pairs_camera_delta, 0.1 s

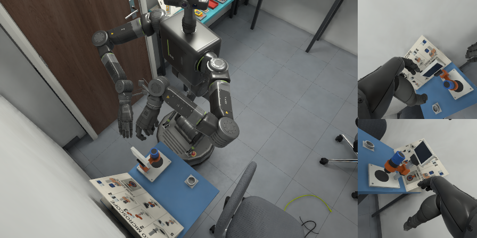R -263 48 1287, -9 75 66, 16 66 -73, 96, tips 15 -12 123, 21 106 124, 4 106 125, -13 107 122, -28 104 102. L -126 50 1040, 16 60 78, 70 -63 34, 62, tips 15 -8 124, 24 -85 125, 6 -85 125, -10 -40 66, -21 -39 59. Base. Camera 2126, -2 -49 -87

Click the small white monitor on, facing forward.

done
